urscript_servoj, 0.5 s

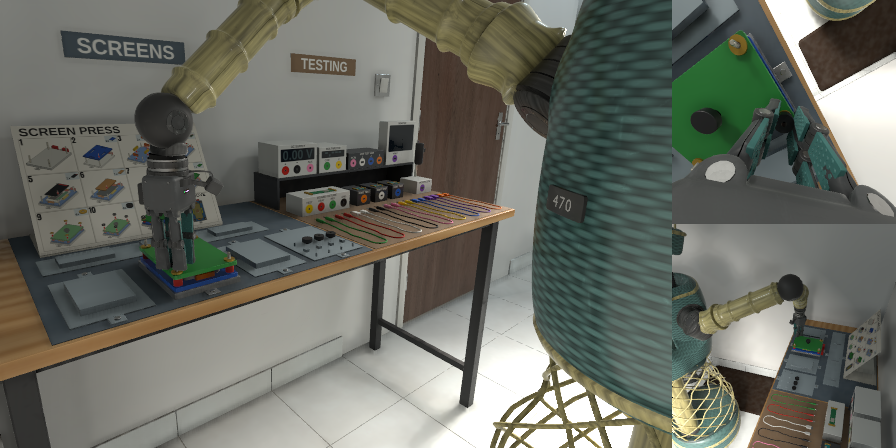R joints 132 40 23 111 -67 -48 -124, 687 -316 70, 0 0 -100, 21 98 0, 21. Torso joints 620. Base. Camera 487 412 349, -10 -95 -29, -99 10 3
servoj([2.3060, 0.6934, 0.4013, 1.9399, -1.1667, -0.8387, -2.1697])
rq_move(208)
set_torso([0.620])
set_base([0.000, 0.000, 0.0000])

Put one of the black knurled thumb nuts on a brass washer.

servoj([2.3124, 0.6624, 0.3706, 1.9358, -1.1351, -0.8069, -1.9862])
rq_move(254)
set_base([0.000, 0.000, 0.0001])
